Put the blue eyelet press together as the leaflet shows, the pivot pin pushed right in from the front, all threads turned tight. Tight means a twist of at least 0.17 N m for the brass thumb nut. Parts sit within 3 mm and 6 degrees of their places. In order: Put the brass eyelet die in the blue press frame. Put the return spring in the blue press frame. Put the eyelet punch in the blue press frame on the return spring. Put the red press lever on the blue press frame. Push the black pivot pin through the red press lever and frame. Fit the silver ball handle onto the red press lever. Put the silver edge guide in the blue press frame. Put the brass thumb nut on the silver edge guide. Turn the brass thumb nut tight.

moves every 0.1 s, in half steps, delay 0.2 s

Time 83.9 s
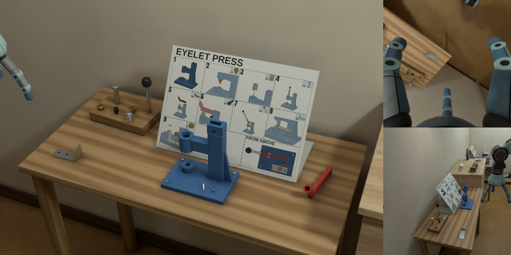C535 R388650509499600500404500530142t500418647i571541647m429541647e363558431

hold
B501499500
B505495500
B509489500
B514483500
B518479500
B522475500
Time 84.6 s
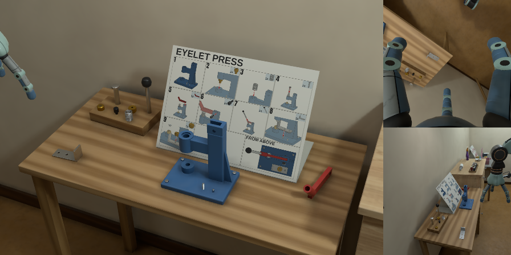C535 R391650510500600500405500530142t500418647i571541647m429541647e368558433

B525471500
B528467500
B530465500
B531464500
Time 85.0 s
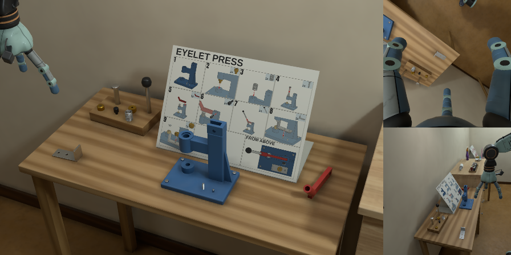C535 R405650516500600500405500530142t500418647i571541647m429541647e383558439

B531463501
B531464501
B531464500
B529466500
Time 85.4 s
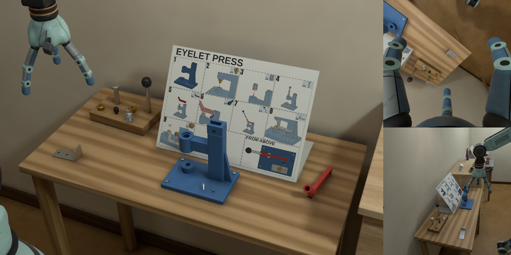C535 R424650525500600500404500530142t500418647i571541647m429541647e402558447

B527468500
B523473500
B520476500
B517480500
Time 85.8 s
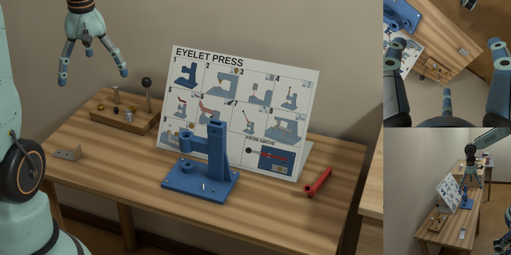C535 R442650532499600500404499530142t500418647i571541647m429541647e419558454

B513485500
B508491500
B504496500
hold
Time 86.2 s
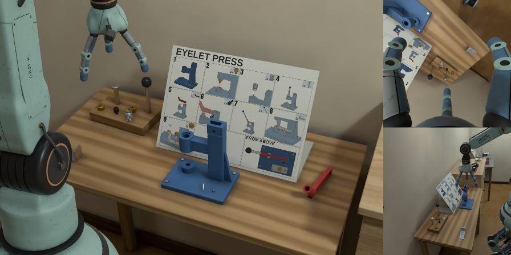C535 R452650536499600500404499530142t500418647i571541647m429541647e427558458

hold
hold
hold
R496510511t500511500i491495500m509495500
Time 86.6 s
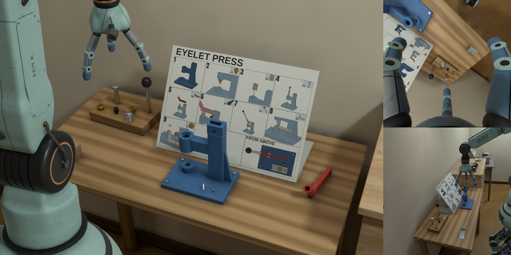C535 R451650536499600500404500530142t500418647i571541647m429541647e427558458

R489522524t500512500i490494500m510494500
R483536539t500511500i490495500m510495500
R478546552t500507499i491495499m509495499
R473556565t500506500i491495500m509495500
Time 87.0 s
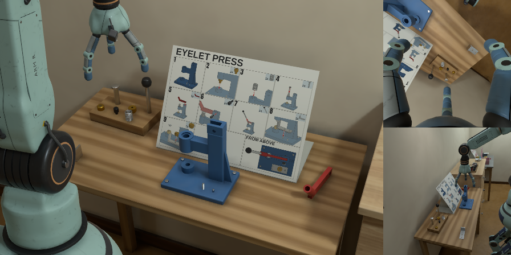C535 R450653540500600500404500530127t500429647i562536647m438536647e429558463

R469558572t500505500i491494500m509494500
R466558577t500506500i490494500m510494500
R462558580t500507500i490494500m510494500
R463554578t500508500i490494500m510495500
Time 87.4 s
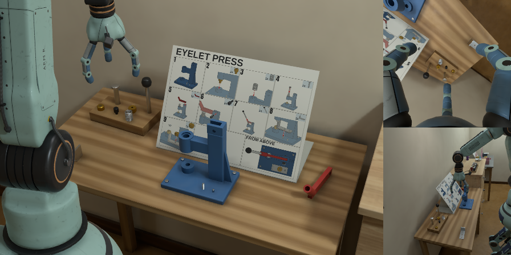C535 R444665554500600499404500530107t500436647i552530647m448530647e431563480

R462554580502502501500t500508500i490494500m510494500
R462552580t500508500i490494500m510494500
R462552580502506501500t500508500i490494500m510494500
R464554581503510499500t500508500i489494500m511494500
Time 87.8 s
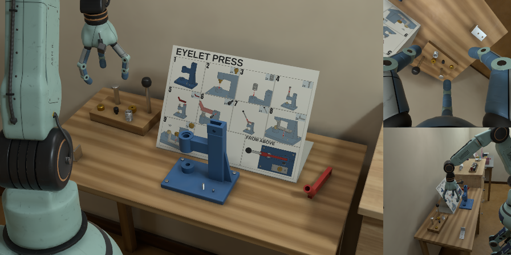C535 R436677571500600499405500530083t500445647i540523647m460523647e431572498

R467556578503516499500t500511500i489494500m511494500
R469560579502526501500t500512500i489494500m511494500
R475564578502534501500t500512500i495497500m505497500
R478570571503542499500t500512500i495497500m505497500
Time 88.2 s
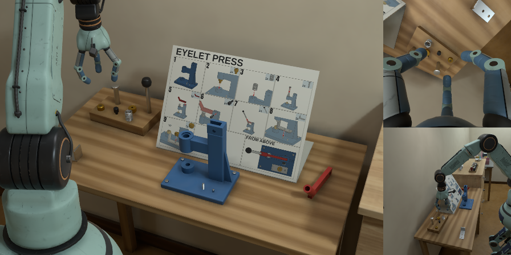C535 R428689588500600499408500539056t500456647i528516647m472516647e428585515

R483574562503546499500t500513500
R490578547503538502500t500502499i495497498m505497498
R495574529503522502500t500505498i491495496m509495496
R499560513503512499500t500502499i498499499m502499499
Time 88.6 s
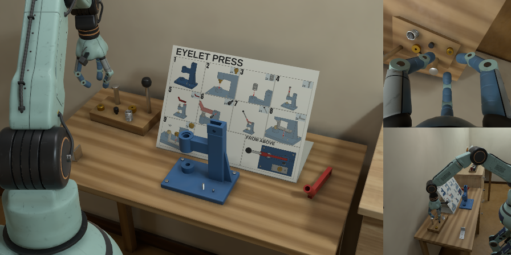C535 R423705602500600499424501565037t500471647i522513647m478513647e426601527

R500540504t500508499i495497499m505497499
R500520500t500510498i493496497m507496497
R500506500t500510497i490494495m510494495
Rt500497501i506504502m494503502
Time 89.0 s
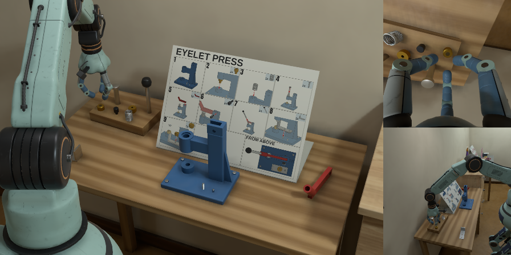C535 R423716605500600500429500571026t500476645i517510645m483510645e426607531

Rt500494503
R500502500
R499510497m495503502
R498522496
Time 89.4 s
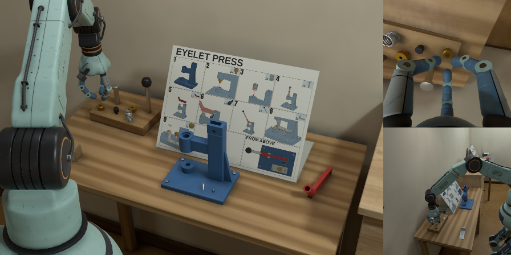C535 R423716605500600500429500571028t500476646i519511645m481511645e426607531

R498532496
R498538499
R500530500
R500522500
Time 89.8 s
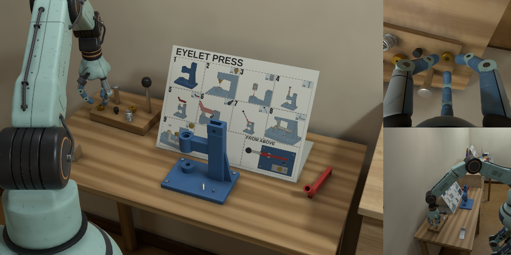C535 R422722604500600500429500571033t500475647i521513646m479512647e426610532

hold
R500502500
hold
hold
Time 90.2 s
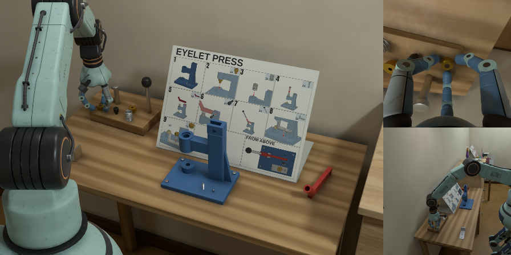C535 R422726604500600500429500571033t500475647i521513646m478512647e426612533

Rt500506500i497498500m504498500
hold
Rt500506500i496498500m505497500
Rt500506500i496498500m505497500
Rt500506500i496498500m505497500
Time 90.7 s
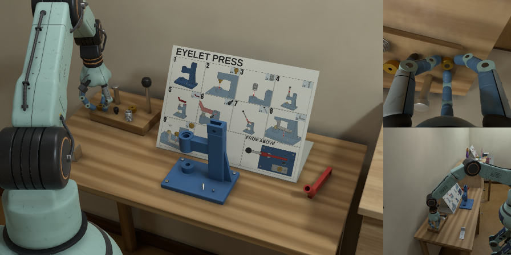C535 R422726604500600500429500571025t500481647i519511646m482510647e426612533

Rt500506500i496498501m505497500
Rt500500499i499499500m501500499
Rt500506497i495497498m506496497
Rt500510495i490494494m511493494
Rt500514494i487492492m515491492
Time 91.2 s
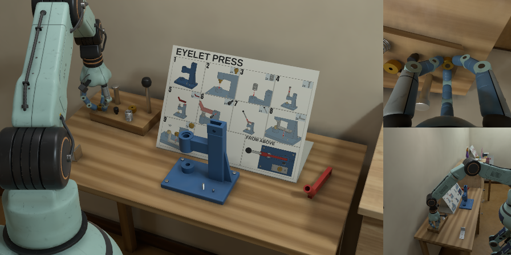C535 R423725604500600500429500571020t500483648i516510647m484509647e426612533

R500492500t500513494
R500478500t500509496i492495496m510494495
R501460498
R501444494
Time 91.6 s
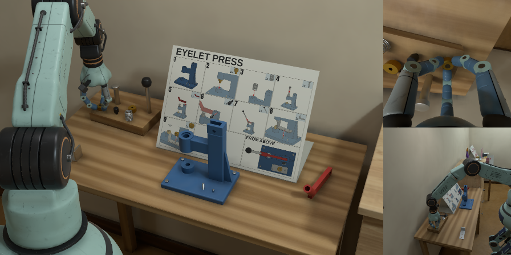C535 R423724604500600500429500571017t500485647i515509646m485508647e426610533

R505430482i491494495m511493494
R514426462499502502500t500510495i489493494m512493493
R526434439t500511494i488492493m513492492
R534456420498504499500t500512494i487492493m514491492
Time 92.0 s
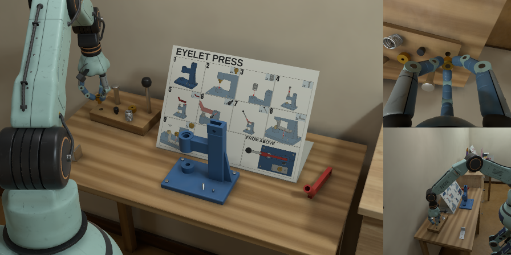C535 R423712601500600501429499571018t500484647i515510646m485509647e427599526

R540476412498510499500
R549492413498516499500
R559500416497522501500
R565504417497528501500t500510496i489493494m511493494
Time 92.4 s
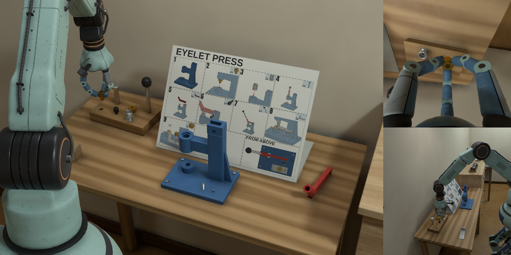C535 R431703585500600501433499575017t500485647i515509646m486509646e431585514

R566508420498532499500t500509496i491494495m510493495
R567512423498534499500t500510496i489493494m511493494
R569514427500536500500t500511495i488492493m513492493
R571516427500536500500t500512495i487492493
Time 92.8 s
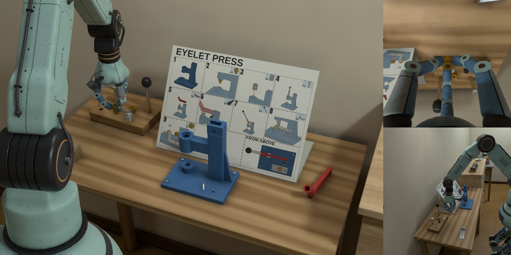C535 R445705567499600500451499587017t500484647i515509646m485509646e437578506

R571516427498536499500
R568518428498536499500
R565526438498532499500
R562540448498524499500t500510495i489493494m512493493
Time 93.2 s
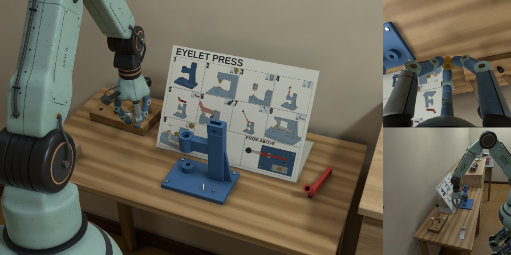C535 R460708551499600500476499597017t500485647i515509646m485509646e444576500

R552546461498514499500t500511495i488492494m513492493
R537544475t500511494i487492493
R521532487500502500500
R510518494
